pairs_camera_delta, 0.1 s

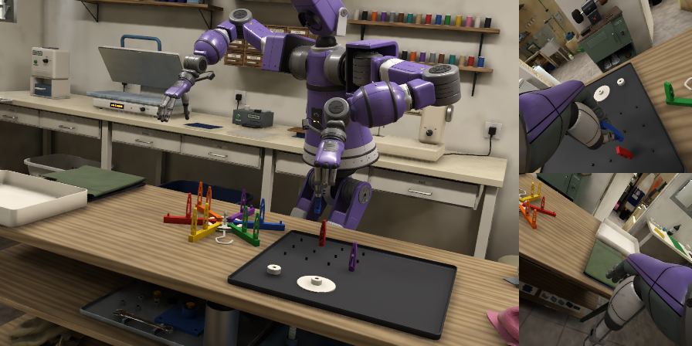R -303 -202 2006, -9 97 22, -56 13 -82, 96, tips 15 -12 123, 21 106 124, 4 106 125, -13 107 122. L 153 50 1405, -10 97 20, 19 -18 96, 0, tips 14 -35 124, 16 -55 126, 6 -45 63, -10 -38 59. Base. Camera 489, 9 -97 -22

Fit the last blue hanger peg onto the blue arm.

R: position x=+0 y=+0 z=+0 rotation rx=+0.0 ry=+0.0 rz=+0.1 | L: position x=-31 y=-12 z=+43 rotation rx=+0.4 ry=-7.5 rz=-1.8 thumb thumb_x=+6 thumb_y=-31 thumb_z=-14 index index_x=+6 index_y=+30 index_z=-17 middle middle_x=+0 middle_y=+0 middle_z=+0 ring ring_x=+0 ring_y=-1 ring_z=-1 | base forward=+0 left=+0 turn_left=+0.0
